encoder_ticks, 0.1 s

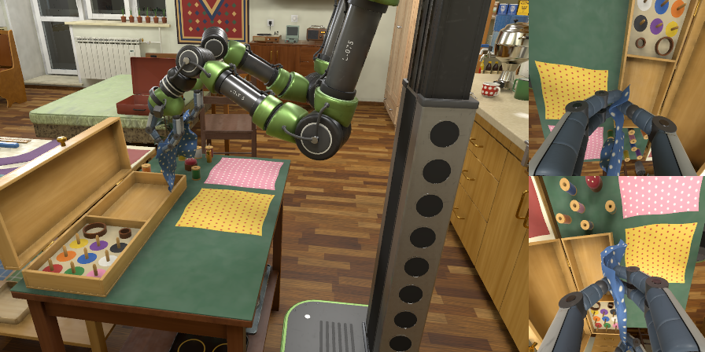R joints -19 8 113 -16 -77 -161, 554 -91 1029, 10 0 -99, -99 4 -10, 0, tips 0 -7 145, 12 3 146, -12 3 147. L joints -19 6 111 -14 -72 -162, 556 93 1006, 11 -1 -99, 99 1 11, 0, tips 0 7 144, 12 -2 146, -12 -4 146. Torso joints 726. Base. Camera 178 1027 1371, 11 -90 -42, -99 -13 1
1827,2135,3336,1869,1168,214,0,0,-7,145,12,3,146,-12,3,147,1836,2116,3311,1887,1223,204,0,0,7,144,12,-2,146,-12,-4,146,726,0,0,2048

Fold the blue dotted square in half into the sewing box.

1827,2122,3310,1864,1207,229,0,0,24,125,12,-22,131,-12,-23,131,1835,2119,3304,1882,1225,208,0,0,-21,125,12,19,133,-12,21,132,726,0,0,2048
